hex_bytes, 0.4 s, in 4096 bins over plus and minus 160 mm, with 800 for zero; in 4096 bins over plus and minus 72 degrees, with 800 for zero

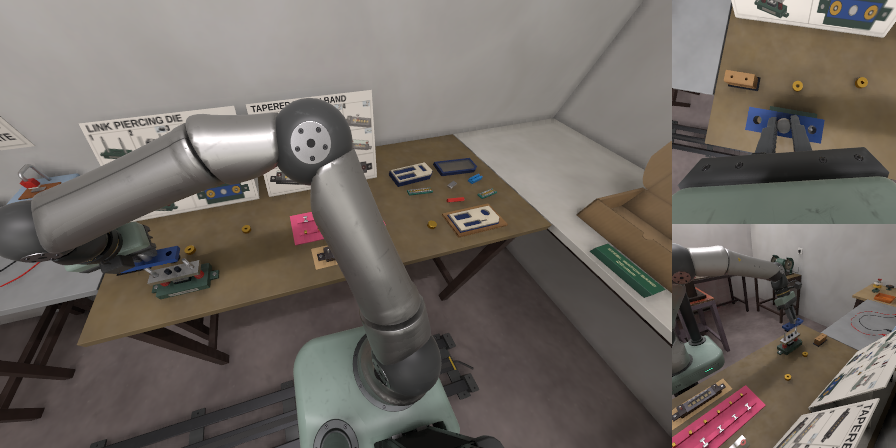R -423 428 252, -21 90 38, 87 0 49, 19. Base. Camera 585, 0 79 62, 100 0 0

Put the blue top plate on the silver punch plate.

77C8918B0800800800FFF800800800
